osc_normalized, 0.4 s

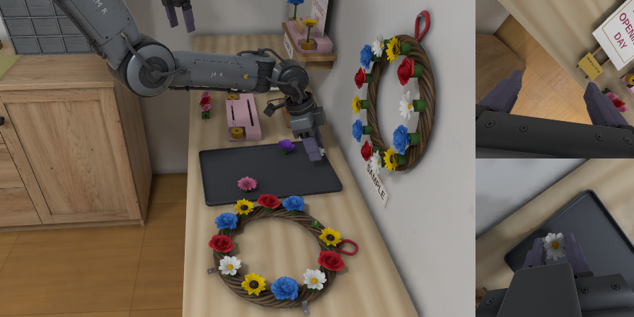R 577 -252 52, 30 -27 -91, -68 -73 0, 33. L 445 405 176, 14 -7 -99, 27 -96 11, 94. Base. Camera 74 -872 644, 33 71 -62, 91 -41 0

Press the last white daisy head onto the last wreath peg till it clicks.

[-0.204, -0.307, 0.273, 0.002, -0.005, -0.036, 0.42, 0.000, 0.000, 0.000, 0.000, 0.000, 0.000, -1.00, 0.000, 0.000, 0.000]
